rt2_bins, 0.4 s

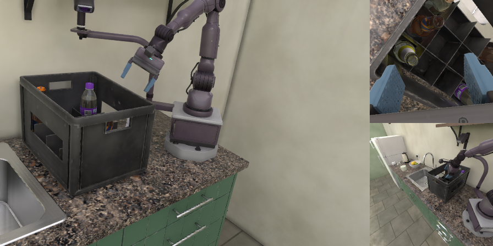R 249 -244 340, 35 -37 -86, 6 -91 42, 76. Camera 1247 -134 651, -92 7 -39, 0 99 17

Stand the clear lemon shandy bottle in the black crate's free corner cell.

0 126 131 149 91 88 133 37
